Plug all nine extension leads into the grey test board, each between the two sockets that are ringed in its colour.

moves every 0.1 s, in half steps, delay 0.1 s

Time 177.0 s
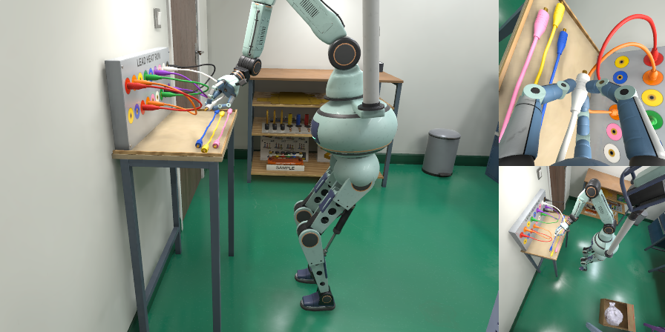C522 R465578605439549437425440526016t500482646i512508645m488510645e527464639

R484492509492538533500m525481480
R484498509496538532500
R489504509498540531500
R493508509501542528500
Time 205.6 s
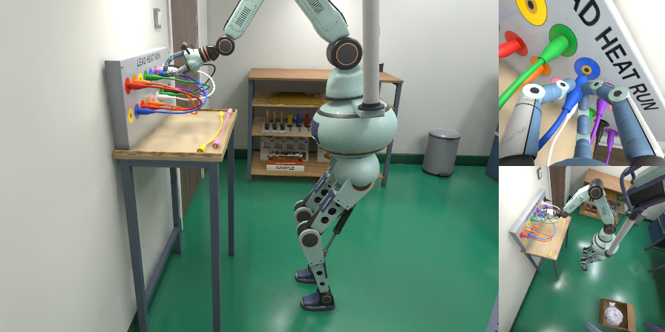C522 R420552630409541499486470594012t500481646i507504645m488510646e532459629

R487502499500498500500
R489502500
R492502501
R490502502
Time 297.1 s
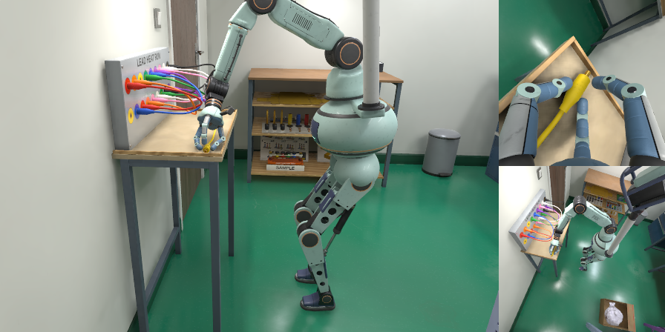C522 R465605560490564424409463480033t500477646i522512646m479513647e510487615

Rm498499500
Rt500497501
R498508501t500503501i495497500m503496500
R498510501t500508501i491495500
Rt500503501i496498500m503496500
R497510499t500497501i496497500m499498500
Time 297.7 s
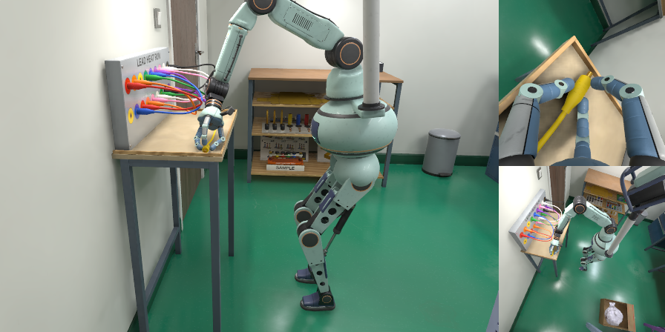C522 R465605560490564424409463480025t500481646i518511647m483512646e509487615

Rt500501499i497498498m503495498
R497510499t500507497i489494494m510491495
Rt500513495i483491490m516488491
Rt500513494i482490490m517487490
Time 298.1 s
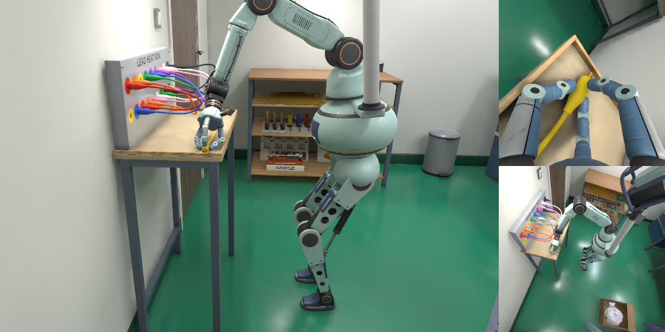C522 R464606560490564424409463480020t500483645i515509646m484512646e509487615

R497506499
R499492498i482490489
R499474498
R500462500t500513494i486492491m516487490
R501460502t500509496i496498498m511490494
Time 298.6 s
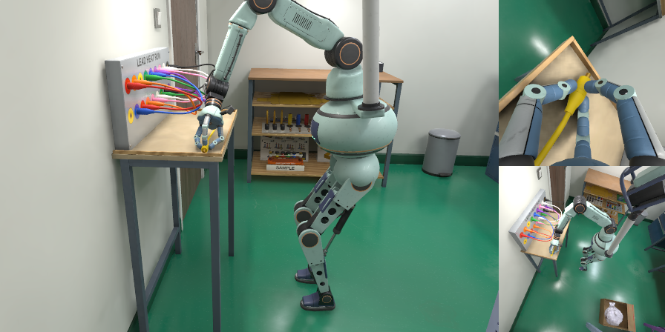C522 R464603560490564424409462480016t500484645i510506644m485512646e510485615

R500476500
Rt500511495i495497498m513489492
R500500500t500513494i493496497m515487491
Rt500514493i491495496m517486489
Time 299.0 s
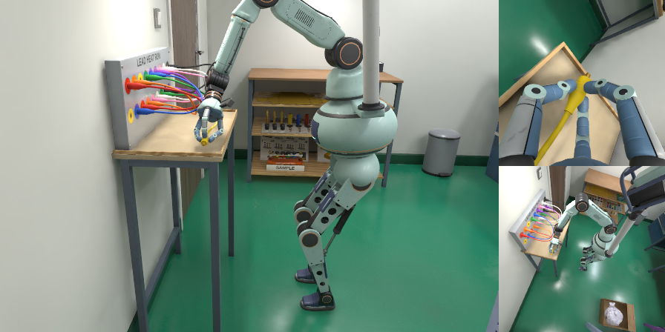C522 R464598560490564424409462480016t500483646i510506643m484511646e513481616

hold
Rm516485489
Ri492496496
R501498497500506500500t500519489i486492491m522482483
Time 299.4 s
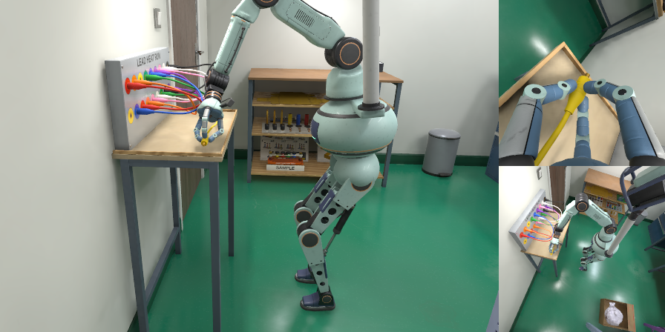C522 R464598560490564424409462480016t500483646i510506644m484511646e513481616

R505492496499522503500t499524485i480489486m528479477
R509486494497534503500t499525485i480488486
R510484494495540504500m528478477
R510486494496542506500t499524485
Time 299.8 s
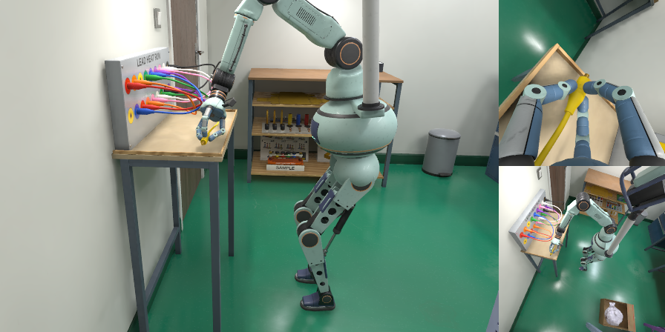C522 R465596559478563426408461494014t500484645i509505644m485511646e515478615

R510488494499542507500
R510488494499540507500t499520488i486491490m523480481
R510488494497540508500t499518490i489493493m521480484
R510490494497542508500t499519490
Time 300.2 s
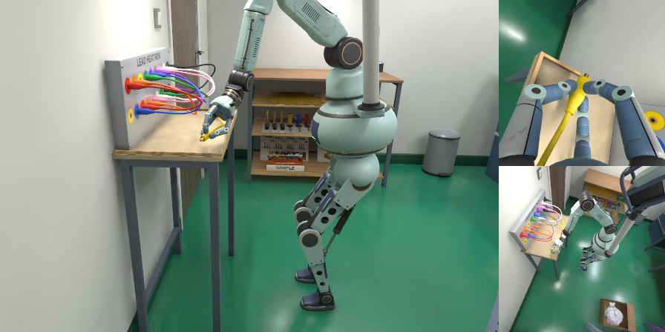C522 R466593558453560435413457523014t500484645i509505644m485511646e521472609

R510490494497542510500t499520489i487492492m523479482
R510490494498542512500t499523487i485491490m526478479
R507492497501542513500t499525485i482489487m528477476
R506492498503542512500t499525484
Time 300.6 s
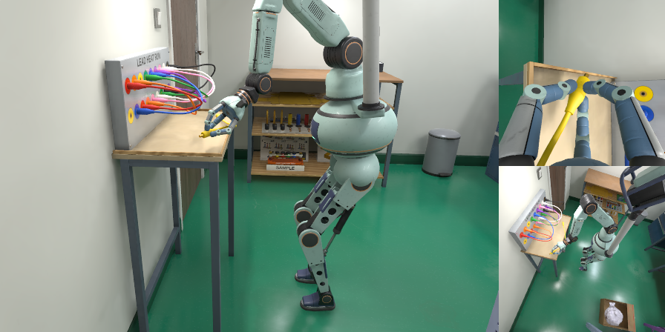C522 R468591557432555451427452548015t500484645i509505644m485511646e525471600

R503492497503540512500t499525484m528476475
R498494496503540512500t499525484i483489488
R495496498505542513500
R491498499505542513500
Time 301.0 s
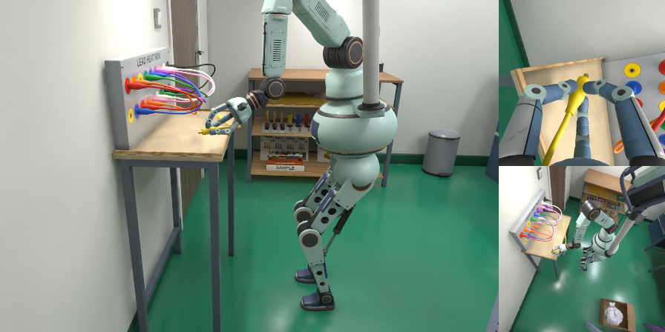C522 R469589557416549475448445566014t500484645i509505644m485511646e530473588

R487498499507540512500t499525485i484490489
R475496502509540511500t499525484
R452492504508538510500t499525484m528475474
R429488507507532508500t499525484i485490489
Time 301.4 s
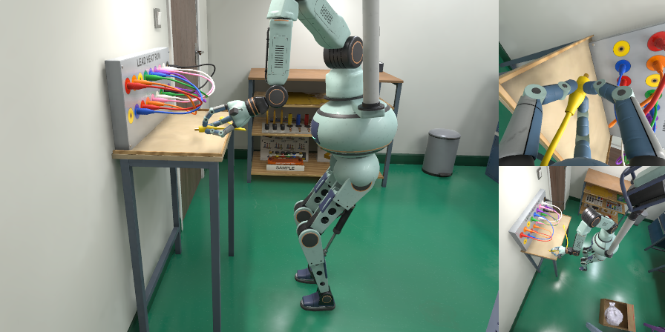C522 R465588558409541504475437573014t500484645i509505644m485511646e533478577

R413482509504520505500t499525485i485490490m529475474
R399480511t499522487i488492493m526476478
R396478510500502500500t498524485i486491490m528475474
R397480507t498525484i486491491
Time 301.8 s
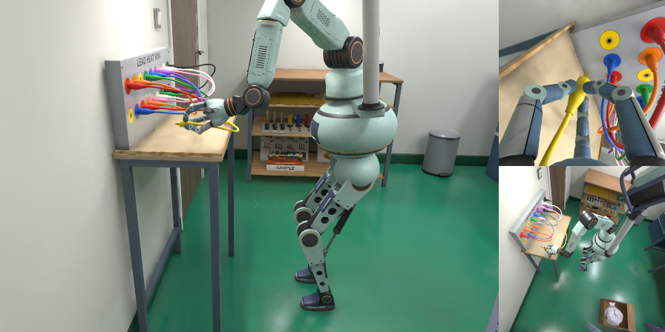C522 R447585561410538521489434574014t500484645i509505644m485511646e528483578

R398480505t498526484m529475473
R408482503t498525484
R426486504t498524485i487491491m528475474
R449490501t498524485i487491492
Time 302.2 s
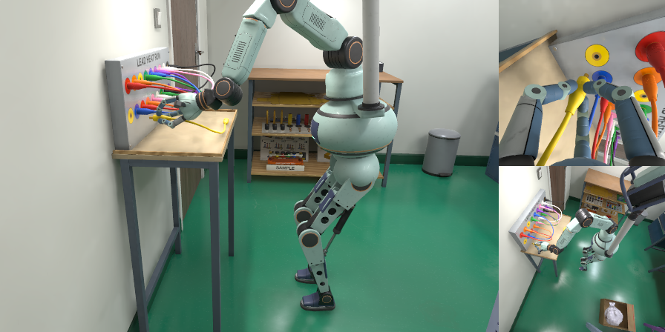C522 R425581562410538521489433574014t500484645i509505644m485511645e522487583

R476494499t498525485
Rt498521488i493495496m524476479
Rt498518490i498497499m520478482
Rt498519489m521477481
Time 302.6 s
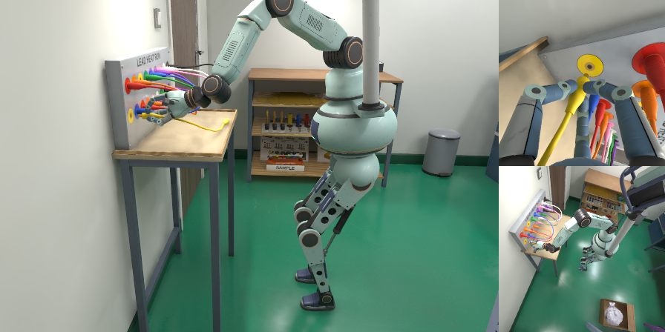C522 R419579563410538521489434574014t500484645i509505644m485511646e520489584

Rt498520488
Rt498520488
R496500500t498520488
R483500500499502498500t498520488
